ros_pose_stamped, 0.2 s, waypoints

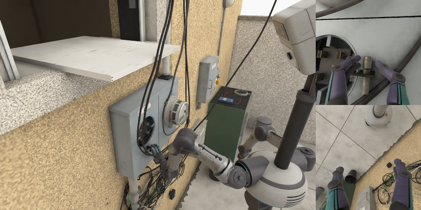R 365 -184 1138, 0 0 -100, 0 100 0, 83, tips 0 -50 96, 8 49 97, -8 49 97. L 354 434 1467, 96 25 15, 12 12 -99, 25, tips 0 18 96, 8 -18 97, -8 -18 97. Camera -460 636 2167, 85 -24 -46, -27 -96 0
right_pose: {position: {x: 0.3647, y: -0.1842, z: 1.1385}, orientation: {x: 0.000, y: -1.000, z: 0.000, w: 0.000}}
right_gripper: {position: 0.0832}
right_thumb: {thumb_x: 0.0000, thumb_y: -0.0498, thumb_z: 0.0961}
right_index: {index_x: 0.0076, index_y: 0.0490, index_z: 0.0969}
right_middle: {middle_x: -0.0076, middle_y: 0.0490, middle_z: 0.0969}
left_pose: {position: {x: 0.3536, y: 0.4342, z: 1.4665}, orientation: {x: -0.499, y: 0.422, z: -0.438, w: 0.618}}
left_gripper: {position: 0.0247}
left_thumb: {thumb_x: 0.0000, thumb_y: 0.0180, thumb_z: 0.0958}
left_index: {index_x: 0.0076, index_y: -0.0182, index_z: 0.0967}
left_middle: {middle_x: -0.0076, middle_y: -0.0178, middle_z: 0.0967}

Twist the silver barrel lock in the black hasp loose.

right_pose: {position: {x: 0.3646, y: -0.1842, z: 1.1385}, orientation: {x: 0.000, y: -1.000, z: 0.000, w: 0.000}}
left_pose: {position: {x: 0.3452, y: 0.4254, z: 1.4802}, orientation: {x: -0.498, y: 0.422, z: -0.438, w: 0.618}}
left_thumb: {thumb_x: 0.0000, thumb_y: 0.0182, thumb_z: 0.0957}
left_index: {index_x: 0.0076, index_y: -0.0184, index_z: 0.0964}
left_middle: {middle_x: -0.0076, middle_y: -0.0173, middle_z: 0.0967}
